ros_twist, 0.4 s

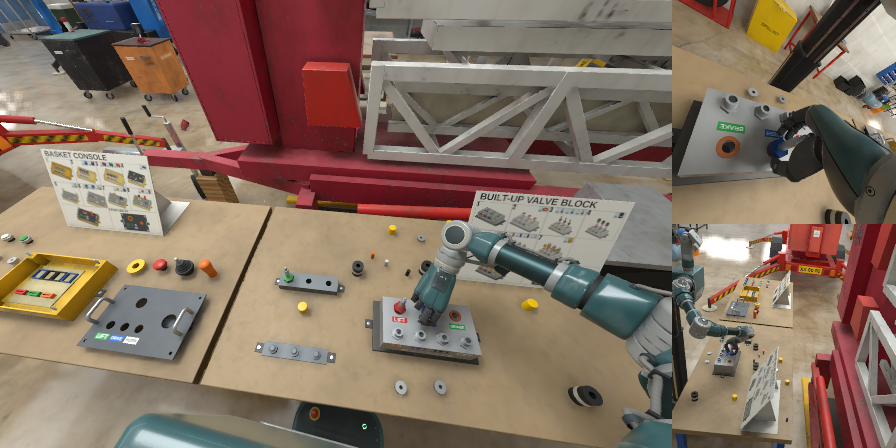R 393 -189 91, -3 2 -100, -94 35 4, 37, tips 15 21 124, 24 73 125, 6 73 125, -10 40 64, -22 40 57. Base. Camera 131 10 698, 64 13 -76, 19 -98 0

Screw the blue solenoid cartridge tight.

twist: {linear: {x: -0.004, y: 0.002, z: 0.000}, angular: {x: 0.01, y: -0.01, z: 2.02}}
gripper: {position: 0.029}
thumb: {thumb_x: 0.001, thumb_y: 0.010, thumb_z: 0.000}
index: {index_x: 0.000, index_y: -0.013, index_z: 0.000}
middle: {middle_x: 0.000, middle_y: -0.010, middle_z: 0.000}
ring: {ring_x: 0.000, ring_y: 0.002, ring_z: 0.003}
little: {little_x: 0.002, little_y: -0.002, little_z: 0.004}
cmd_vel: {linear: {x: 0.000, y: 0.000}, angular: {z: 0.000}}
